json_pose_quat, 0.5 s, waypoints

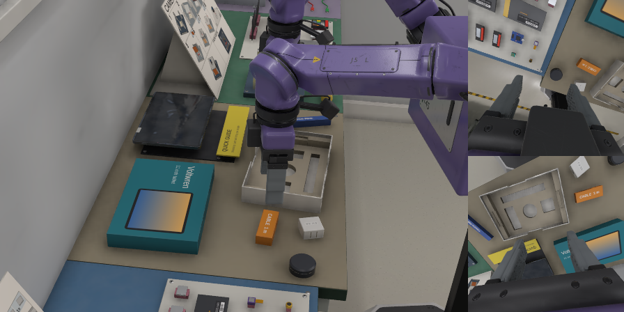R 453 -60 258, 0 -1 -100, 39 92 -1, 66. L 514 267 254, 0 0 -100, -3 -100 0, 74. Base. Camera 676 1182 919, -9 -83 -55, -100 9 3
{"right": {"position": [0.453, -0.060, 0.258], "rotation": [0.000, -0.199, -0.980, 0.004], "gripper": 0.066}, "left": {"position": [0.514, 0.267, 0.254], "rotation": [0.000, -1.000, 0.015, 0.000], "gripper": 0.074}, "base": [0.000, 0.000, 0.000]}

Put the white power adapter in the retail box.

{"right": {"position": [0.420, 0.032, 0.166], "rotation": [0.000, -0.486, -0.874, -0.001]}, "left": {"position": [0.497, 0.321, 0.183], "rotation": [0.000, -1.000, 0.031, 0.000]}}
